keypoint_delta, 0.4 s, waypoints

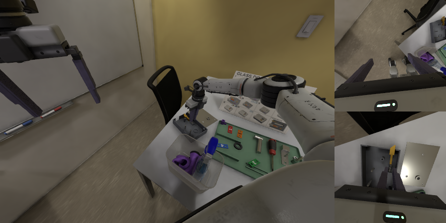R 169 545 514, -1 100 1, 84 0 54, 17. L -266 189 233, 0 100 0, 92 0 39, 128. Base. Head -23 43. Camera 596, 0 68 73, 100 0 0

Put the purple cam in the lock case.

R538475501481500514522501485
